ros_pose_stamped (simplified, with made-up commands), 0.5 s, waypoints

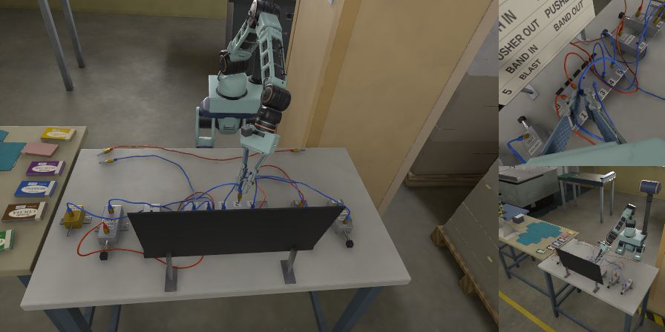R 718 -16 1078, 47 -32 -82, -57 -82 0, 11. Base. Camera 1406 -137 1809, -72 14 -68, 11 99 9
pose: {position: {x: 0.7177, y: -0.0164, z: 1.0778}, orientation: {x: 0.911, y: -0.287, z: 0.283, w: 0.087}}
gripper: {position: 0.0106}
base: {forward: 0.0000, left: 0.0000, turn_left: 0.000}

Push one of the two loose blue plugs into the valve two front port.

pose: {position: {x: 0.7170, y: -0.0164, z: 1.0519}, orientation: {x: 0.911, y: -0.278, z: 0.290, w: 0.092}}
gripper: {position: 0.0000}
base: {forward: 0.0005, left: 0.0006, turn_left: 0.000}
